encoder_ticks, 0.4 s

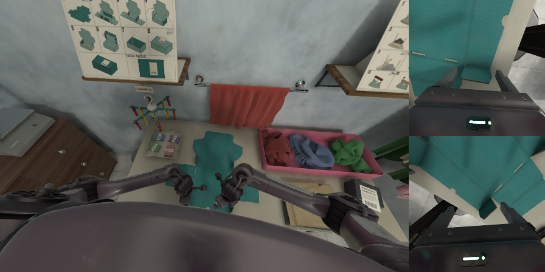R joints 33 30 -80 103 -75 -52 105, 267 -67 108, 1 1 -100, 70 -71 0, 110. L joints 14 38 -64 97 -56 -54 34, 265 128 47, -1 0 -100, -99 -12 1, 90. Torso joints 889. Base. Head 10 55. Camera 125 13 849, 56 10 -82, 17 -99 0
2419,2394,1136,3219,1199,1461,3248,110,2208,2479,1315,3154,1411,1431,2437,90,889,0,0,2048,2161,2674

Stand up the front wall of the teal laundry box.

2470,2308,1058,3139,1235,1490,2935,110,2227,2471,1265,3108,1479,1456,2326,90,889,0,0,2048,2160,2674
